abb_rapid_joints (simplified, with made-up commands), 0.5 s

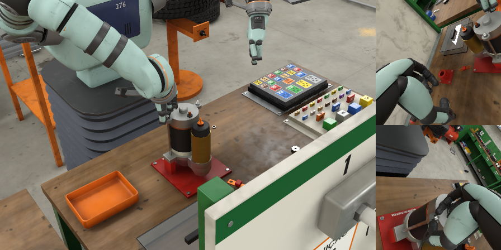R joints 126 41 -131 95 -15 59 56, 421 -48 179, 0 0 -100, -55 83 0, 8, tips 15 23 91, 16 50 92, 6 38 53. L joints 118 89 -107 124 111 -47 29, 444 212 252, 0 0 -100, -77 64 0, 15, tips 14 -20 91, 14 -59 92, 6 -37 62. Torso joints 277. Base. Camera 1133 -520 795, -64 48 -60, 62 79 -3
T_ROB_R: MoveAbsJ [126.3,40.7,-131.4,95.0,-14.7,59.2,56.3], v10, fine, tool0;
T_ROB_R: g_MoveTo 7.9;
T_ROB_R: Set_thumb [14.9,23.4,90.9];
T_ROB_R: Set_index [15.5,50.0,91.8];
T_ROB_R: Set_middle [5.8,37.9,53.1];
T_ROB_L: MoveAbsJ [117.6,89.5,-107.1,124.1,110.7,-47.3,29.4], v10, fine, tool0;
T_ROB_L: g_MoveTo 15.3;
T_ROB_L: Set_thumb [14.3,-20.0,91.0];
T_ROB_L: Set_index [14.0,-59.0,91.9];
T_ROB_L: Set_middle [5.7,-36.9,62.3];
Set_torso [277.4];
Set_base [0.0,0.0,0.0];

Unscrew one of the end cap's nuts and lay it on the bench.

T_ROB_R: MoveAbsJ [134.3,46.4,-137.5,114.2,7.1,16.8,93.8], v200, fine, tool0;
T_ROB_R: g_MoveTo 7.0;
T_ROB_R: Set_thumb [14.9,25.4,90.9];
T_ROB_R: Set_index [14.5,52.4,91.8];
T_ROB_R: Set_middle [4.8,36.9,61.0];
T_ROB_L: MoveAbsJ [117.6,89.6,-107.1,124.1,110.7,-47.3,29.3], v10, fine, tool0;
T_ROB_L: g_MoveTo 15.7;
T_ROB_L: Set_thumb [14.3,-19.7,90.7];
T_ROB_L: Set_index [13.9,-59.1,91.8];
T_ROB_L: Set_middle [5.7,-36.9,61.7];
Set_base [0.0,0.1,0.0];
